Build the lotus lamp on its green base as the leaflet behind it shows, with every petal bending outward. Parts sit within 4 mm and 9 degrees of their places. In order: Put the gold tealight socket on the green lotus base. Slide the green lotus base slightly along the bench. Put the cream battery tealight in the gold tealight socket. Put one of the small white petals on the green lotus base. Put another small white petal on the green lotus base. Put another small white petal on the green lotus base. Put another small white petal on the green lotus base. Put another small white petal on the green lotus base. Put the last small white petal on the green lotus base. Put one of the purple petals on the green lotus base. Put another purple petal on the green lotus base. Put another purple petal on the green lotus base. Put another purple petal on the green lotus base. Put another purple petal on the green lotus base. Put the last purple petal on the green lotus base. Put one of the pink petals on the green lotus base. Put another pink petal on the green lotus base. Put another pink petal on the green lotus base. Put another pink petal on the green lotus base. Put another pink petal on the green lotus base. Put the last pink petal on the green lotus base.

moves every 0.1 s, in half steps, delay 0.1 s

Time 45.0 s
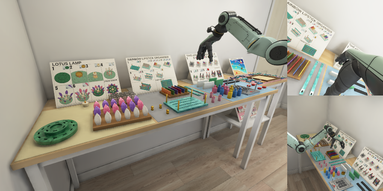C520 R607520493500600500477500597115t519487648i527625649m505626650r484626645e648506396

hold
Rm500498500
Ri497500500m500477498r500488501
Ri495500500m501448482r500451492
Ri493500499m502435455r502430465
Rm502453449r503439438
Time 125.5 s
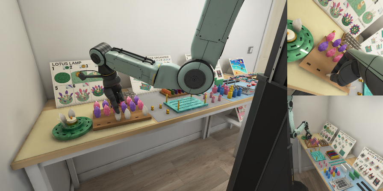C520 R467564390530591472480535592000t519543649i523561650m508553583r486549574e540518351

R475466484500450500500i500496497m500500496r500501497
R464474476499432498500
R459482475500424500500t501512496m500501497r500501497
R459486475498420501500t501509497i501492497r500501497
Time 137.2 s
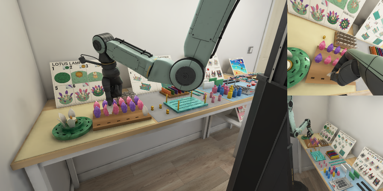C520 R453558393496590456516544589000t520547648i522565650m508553577r486551568e529515356

R399504486504552507500
R407500484505552502500
R427494483506548494500
R450492484505540488500
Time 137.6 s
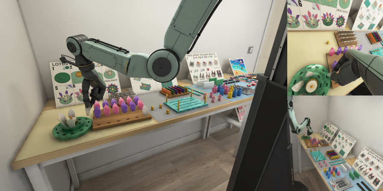C520 R431559390479591464548542577000t520547648i522565650m508554577r486551568e511507358

R474500487503526489500
R492510493501514493500
R499508498501506497500
R500502500500502500500
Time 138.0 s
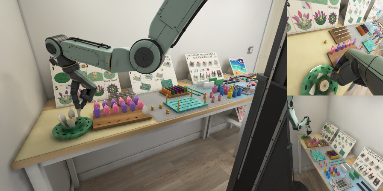C520 R426560388480593470564536568000t520547648i522565650m508554577r486551568e504503359

hold
hold
hold
R500502500
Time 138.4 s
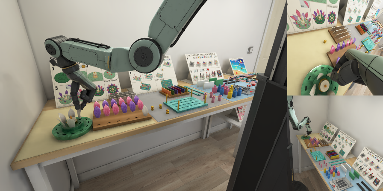C520 R426560388479593470564536567000t520547648i522565650m508554577r486551568e504503359

R502506499499502503500
R502508499497504504500
R502508499
R502508499
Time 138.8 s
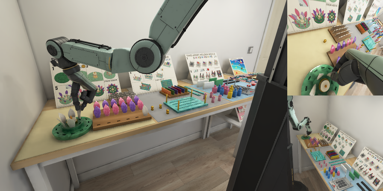C520 R426561388477592469565538566000t520547648i522565650m508554577r486551568e505503359

R500510500
R499510498
R499510498
R502510499
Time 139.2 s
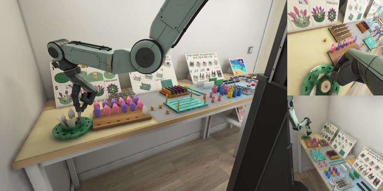C520 R426563387477592469565538566000t520547648i522565650m508554577r486551568e505504359

R500508500
R500506500
hold
hold
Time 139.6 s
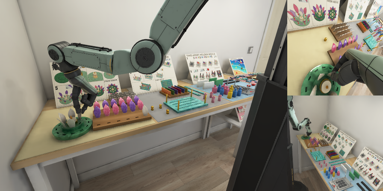C520 R426565387477592469565538566000t520547648i522565650m508554577r486551568e505504359

hold
R500492500
R500484500
R500488500
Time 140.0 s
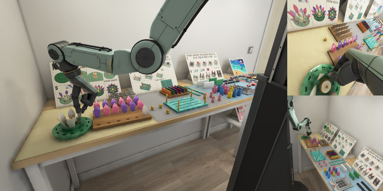C520 R426563387477592469565538566000t520547648i522565650m508554577r486551568e505504359

hold
R500500500
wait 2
R504504498499502503500
R506506499498502505500
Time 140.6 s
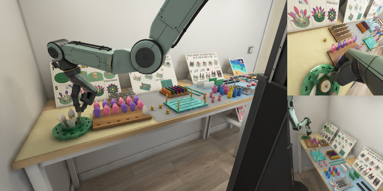C520 R426563387477592469565538566000t520547648i522565650m508554577r486551568e505504358

R508508498499502507500
R506508499501504506500
R504508500
R502510499
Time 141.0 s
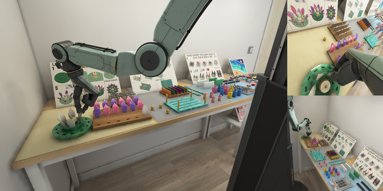C520 R427564387472591470565541564000t520547648i522565650m508554577r486551568e509506358

R499512498
R499512498
R502500499
hold
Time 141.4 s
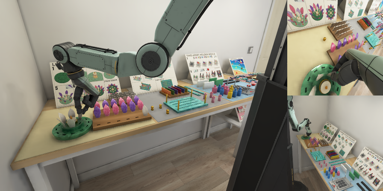C520 R427565387472591470565541564000t519546648i522564650m508554577r486551568e509506358

hold
hold
hold
hold
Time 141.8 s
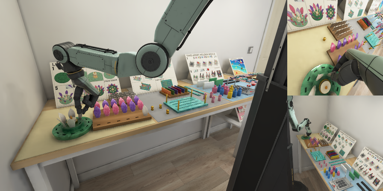C520 R427565387472591470565541564000t520546648i522564650m508554577r486551568e509506358

R499492498
R499484498
R500486500
hold
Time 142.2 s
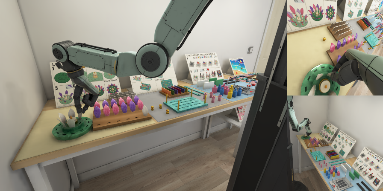C520 R427563387472591470565541564000t519546648i522564650m508554577r486551568e509506358

hold
hold
hold
R500504500497500499500
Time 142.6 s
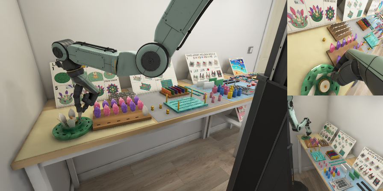C520 R427563387472591470565541564000t519546648i522564650m508554577r486551568e509506358

R500506500495500496500
R500506500495498496500
R500506500497498495500
R502508499498500496500
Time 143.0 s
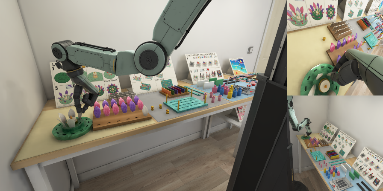C520 R427564387475591467565541563000t520546648i522564650m508554577r486551568e507505359

R500510500
R500510500
R502512499t503510497i501492497m500500499r500501500
R500500500
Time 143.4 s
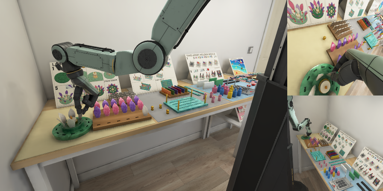C520 R427565387475591466566541563000t519546648i522564650m508554577r486551568e507504359

hold
hold
hold
hold
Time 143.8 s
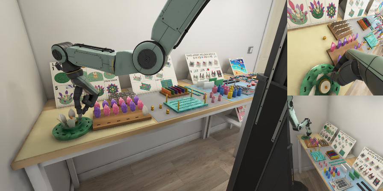C520 R427565387475591466566541563000t520546648i522564650m508554576r486552568e507505359

hold
R502492499
R502484499
R500488500
